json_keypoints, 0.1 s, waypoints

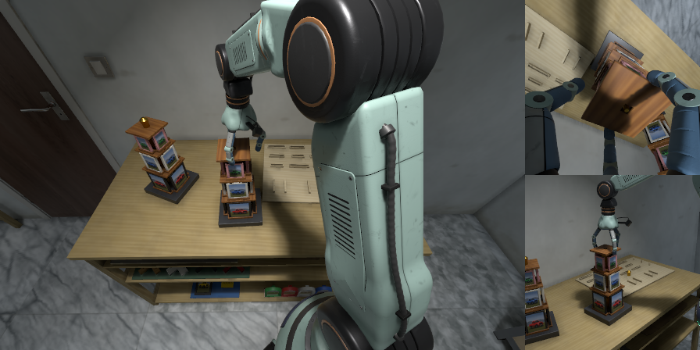R 500 -68 328, 2 1 -100, 49 87 2, 99, tips 0 -51 147, 57 26 147, -54 25 147. Base. Head -34 47. Camera 35 166 764, 56 -38 -74, -56 -83 0
{"arm": {"points": [496.6, -69.5, 448.1, 470.4, -119.9, 326.7, 528.8, -15.9, 329.5], "thumb": [0.0, -51.1, 147.5], "index": [56.6, 26.3, 147.1], "middle": [-54.1, 24.7, 147.1]}, "base": [0.0, 0.0, 0.000], "head": [-0.593, 0.826]}

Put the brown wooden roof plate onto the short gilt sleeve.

{"arm": {"points": [497.0, -69.8, 445.6, 473.3, -113.0, 324.3, 525.2, -22.3, 327.0], "thumb": [0.0, -50.9, 147.5], "index": [40.6, 23.0, 148.0], "middle": [-38.1, 22.0, 147.7]}, "base": [-0.2, -0.4, 0.000], "head": [-0.583, 0.824]}
